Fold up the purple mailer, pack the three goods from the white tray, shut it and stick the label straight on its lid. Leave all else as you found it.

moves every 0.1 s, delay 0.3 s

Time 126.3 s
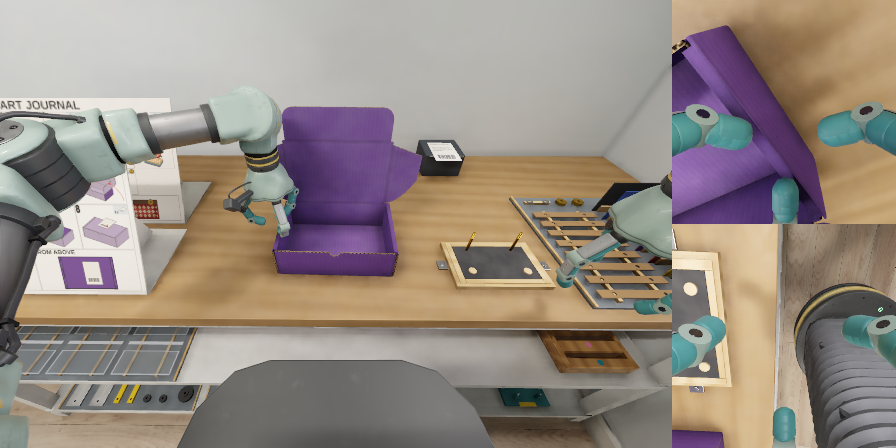C543 R598581307500600500453500412085t500449647i544525647m456526646e642546258 L468600357501600500400501503046t500532633i526485631m473485631e411540315 E500543

L474483461500514500500i499501499m501501499
L464488449500518500500
L462490446500520500500
L462490446499520500500m500500499
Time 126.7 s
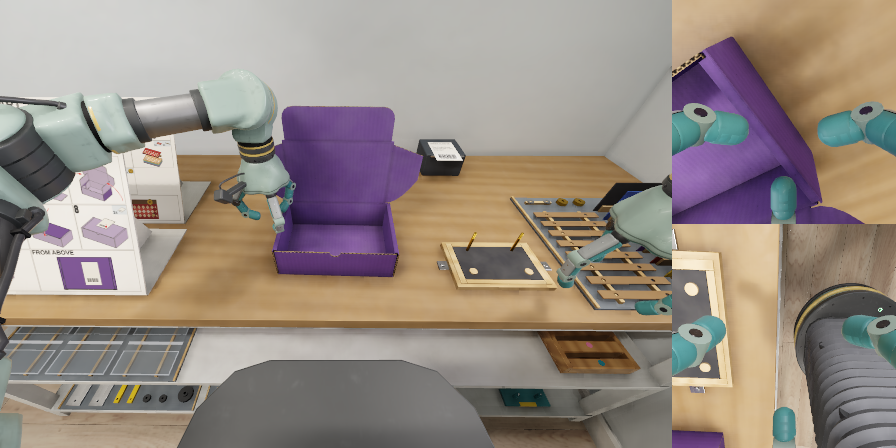C543 R598581306500600500453500412085t500449647i544525647m456526646e642545257 L466594352500600500400500508049t500532633i528483634m472484634e409536313 E500543

L463490446499520500500
L463490445499520500500
L463490445499520500500
L462490445499520500500
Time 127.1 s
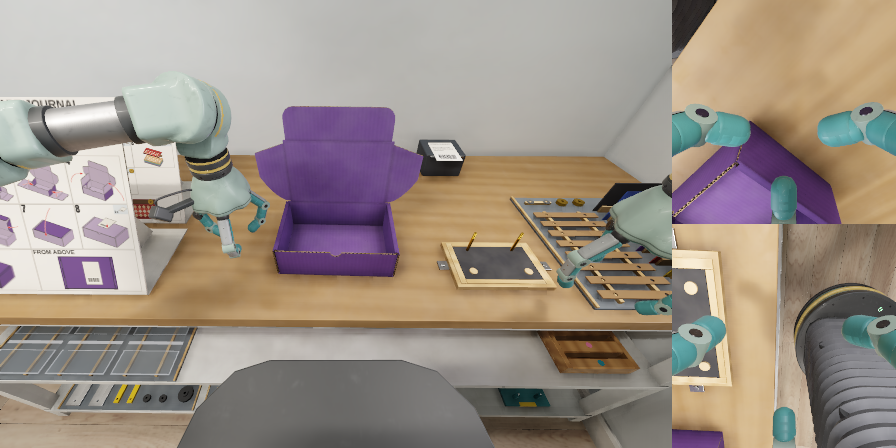C543 R598581307500600500453500412085t500449647i544525647m456526646e643545258 L453591334500600501405500532047t500532633i527484633m473484633e393535303 E500543

L462490445499520500500
L462490445499520500500
L464491448499519501500
L475493464500513501500
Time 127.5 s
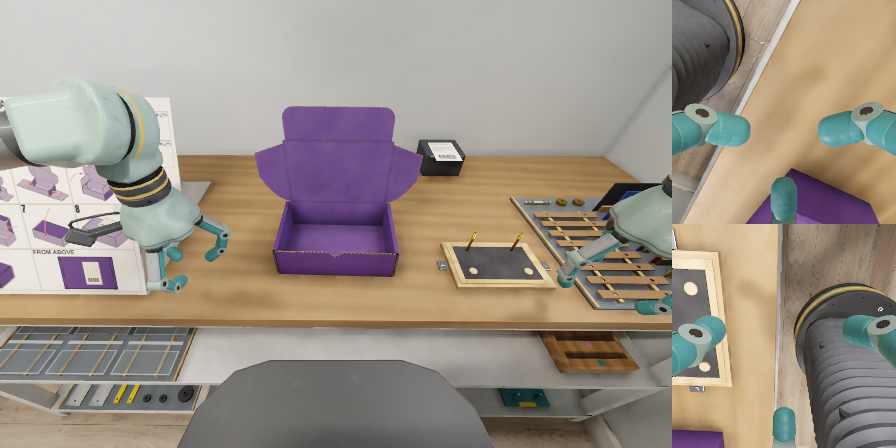C543 R598581307500600500453500412085t500449647i544525647m456526646e643546258 L438587312501600501418500557047t500532633i527484633m473484632e374535284 E500543

L488496482
L498498496499502500500
L500499500
hold
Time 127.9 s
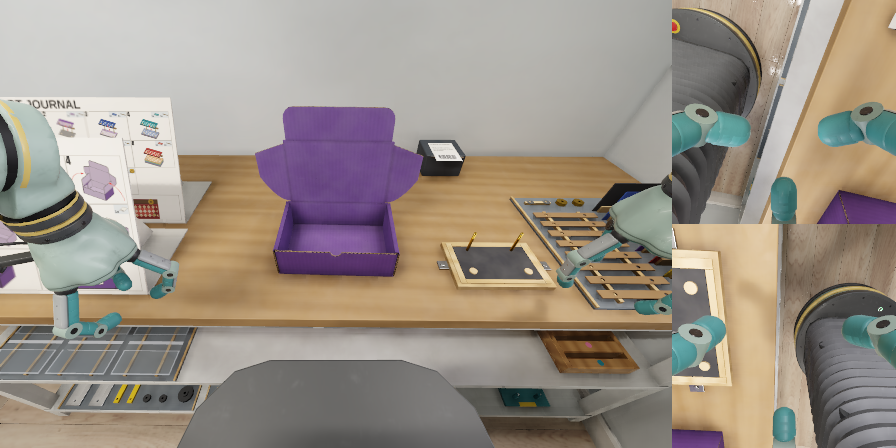C543 R598581307500600500453500412085t500449647i544525647m456526646e643546258 L429585299500600501429499570047t500532633i527484633m473484632e366537270 E500543

hold
B500503500
B500509499
B500516498
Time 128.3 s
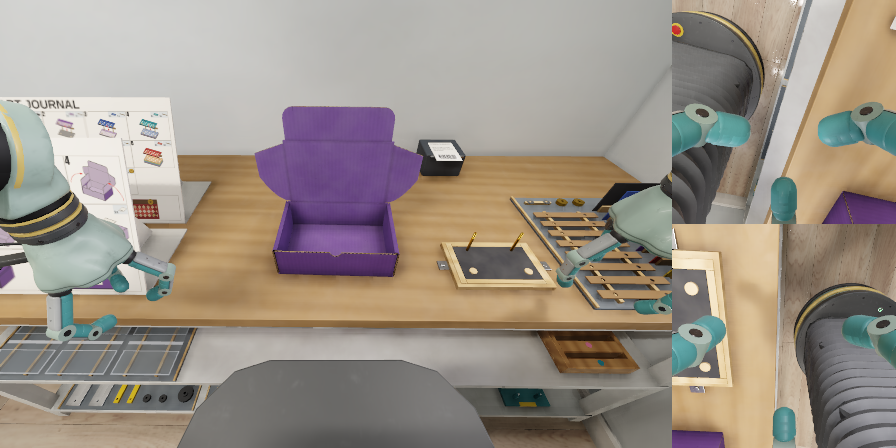C543 R598581307500600500453500412085t500449647i544525647m456526646e642546258 L429585299500600500429500570047t500532633i527484633m473484632e365537270 E500543

B500523496
B499529496
R498498499 B499535495
B499541494
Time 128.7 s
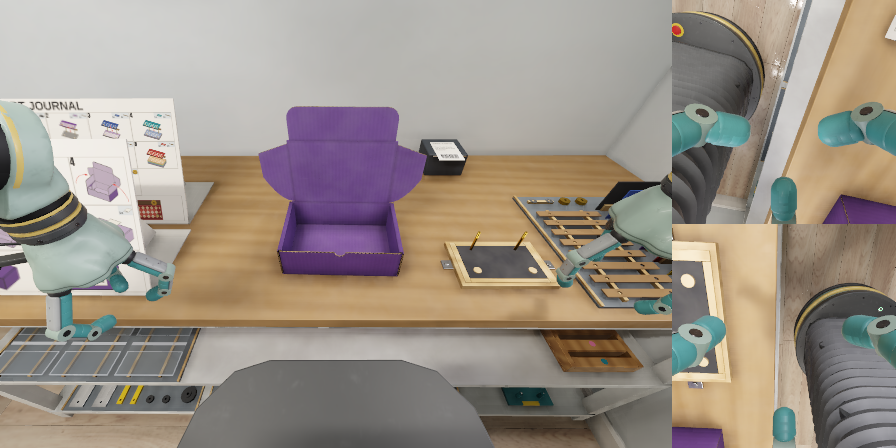C543 R597581307500600500453500412085t500449647i544525647m456526646e642545258 L428584299500600500429500570047t500532633i527484633m473484632e364537270 E500543

B500547493
B499552493
B499556492
B499561491
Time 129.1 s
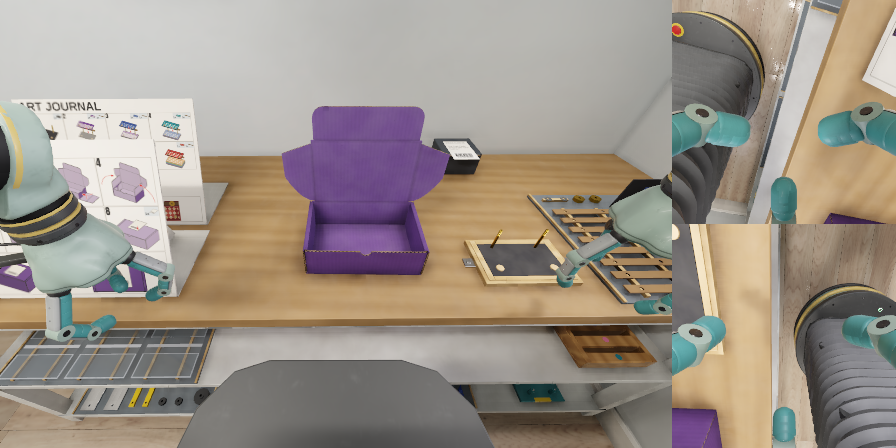C543 R598581307500600500453500412085t500449647i544525647m456526646e644545259 L428585299500600500429500570047t500532633i527484633m473484632e367537270 E500543

B500565491
B499568491
B499571490
B499574489
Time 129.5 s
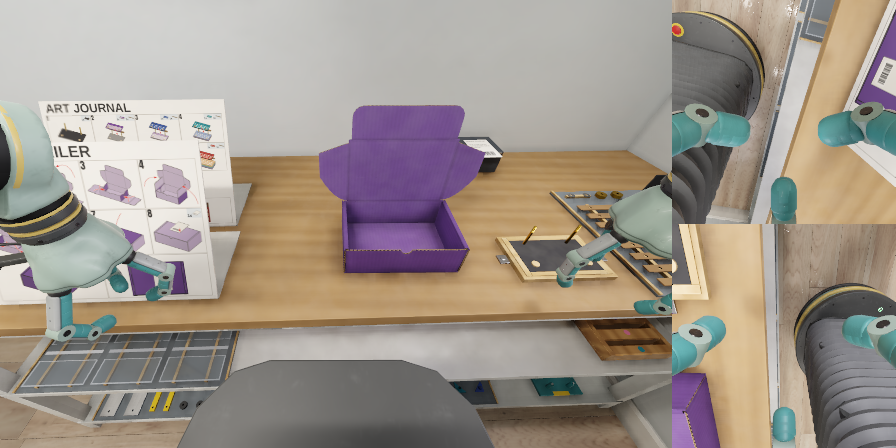C543 R598581307500600500453500412085t500449647i544525647m456526646e645546259 L428585299500600500429500570047t500532633i527484633m473484632e368537270 E500543

B500575489
B499576490
B499577490
B499577489
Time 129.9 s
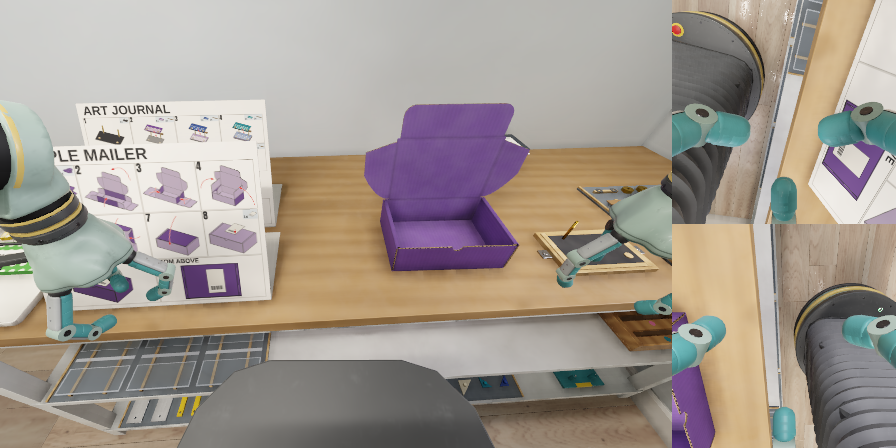C543 R598581307500600500453500412085t500449647i544525647m456526646e646546259 L429585299500600500429500570047t500532633i527484633m473484632e369537270 E500543

B500576489
B499575489
B499573490
B499570490
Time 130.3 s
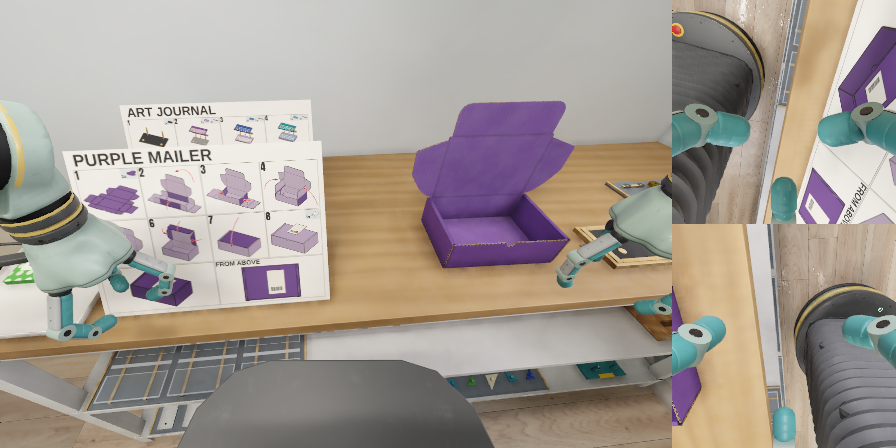C543 R598581307500600500453500412085t500449647i544525647m456526646e647546259 L429585299500600500429500570047t500532633i527484633m473484632e369537270 E500543

B500567491
B499564491
B499560491
B499555492
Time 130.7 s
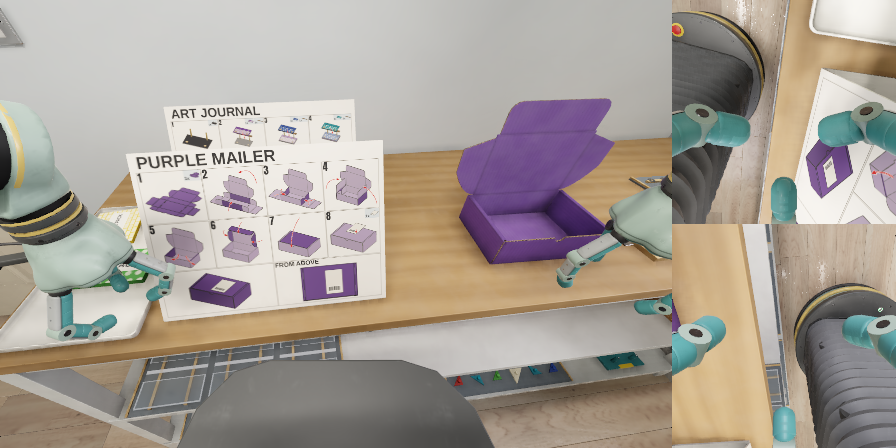C543 R598581307501600500453500412085t500449647i544525647m456526646e643546258 L429585299500600500429500570047t500532633i527484633m473484632e366537270 E500543

B500550493
B500545494
B499539494
B499533495
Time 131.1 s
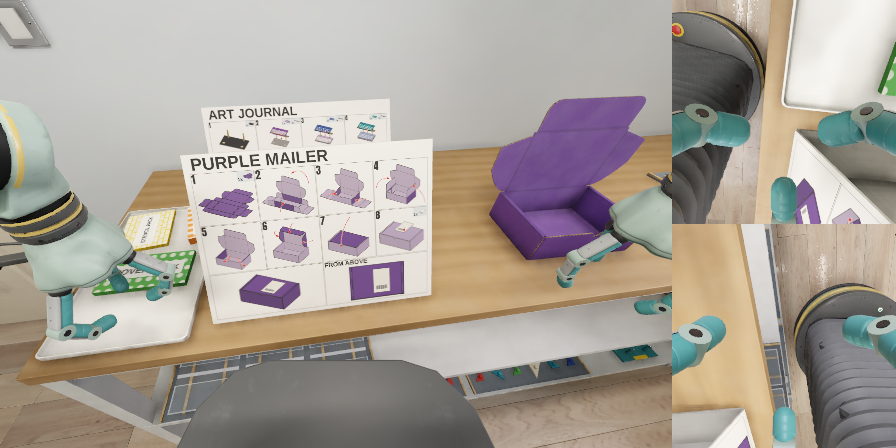C543 R598581307501600500453500412085t500449647i544525647m456526646e646546258 L429585299501600500429501570047t500532633i527484633m473484632e369537270 E500543

B499527496
B500521497
B500514498
B500507499
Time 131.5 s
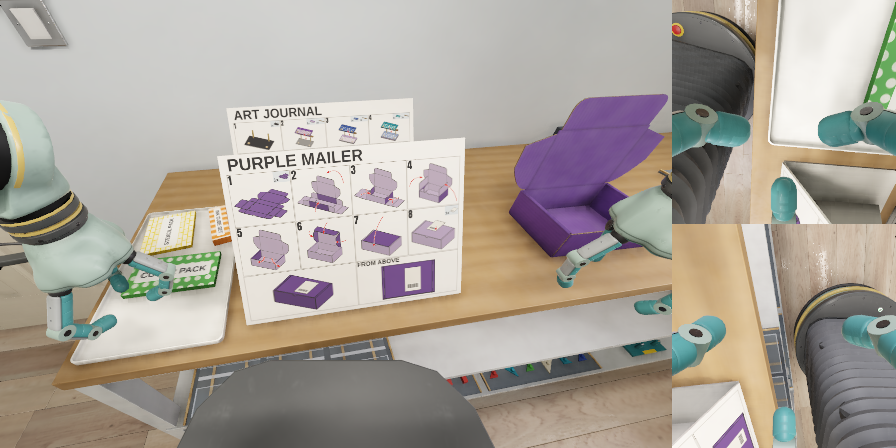C543 R598581307501600500453500412085t500449647i544525647m456526646e645546258 L429585299501600500429501570047t500532633i527484633m473484632e368537270 E500543

hold
hold
hold
hold
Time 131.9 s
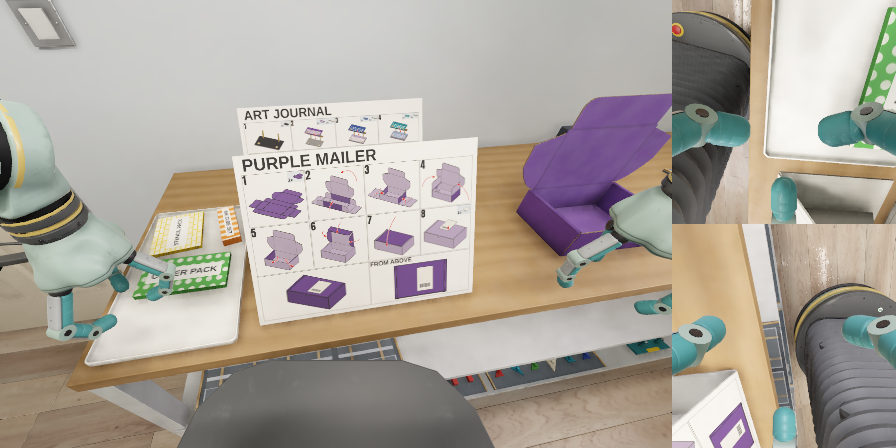C543 R598581307501600500453500412085t500449647i544525647m456526646e643546258 L429585299501600500429501570047t500532633i527484633m473484632e366537270 E500543

hold
E503499
E520497
E544493
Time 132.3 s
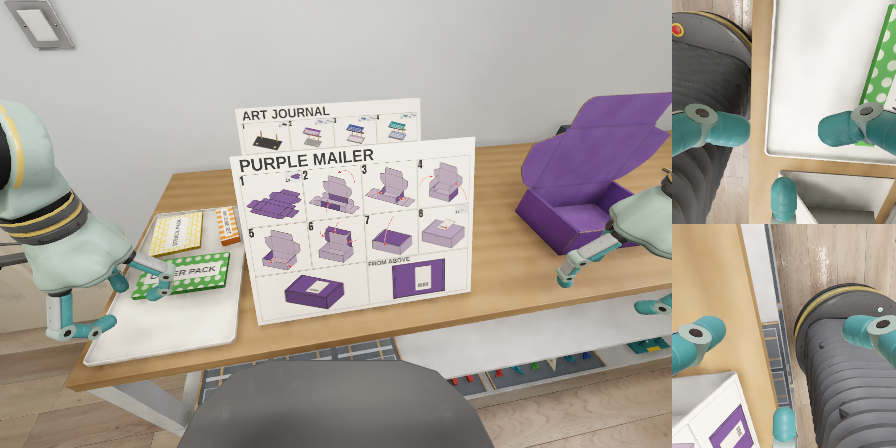C543 R598581307500600500453500412085t500449647i544525647m456526646e642546258 L429585299500600500429500570047t500532633i527484633m473484632e365537270 E500543

E562490
E561490
E542493
hold
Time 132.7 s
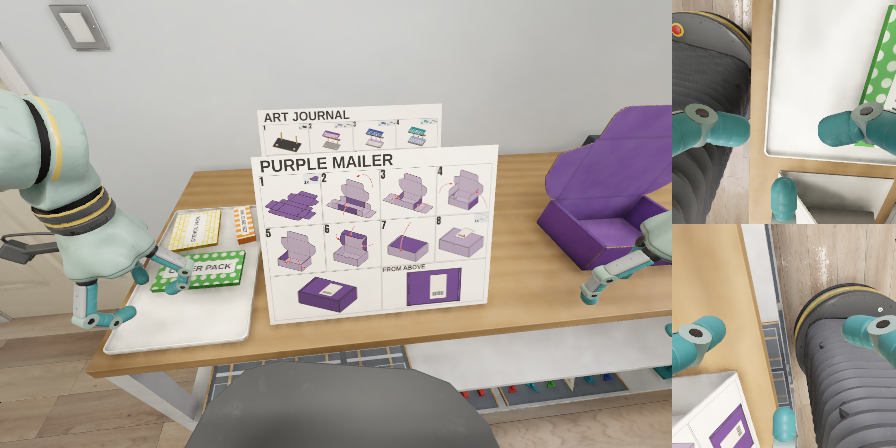C542 R605581297500600500445500417085t500449647i544525647m456526646e645546244 L436585305500600500436500577047t500532633i527484633m473484632e370537283 E506542

hold
hold
hold
hold
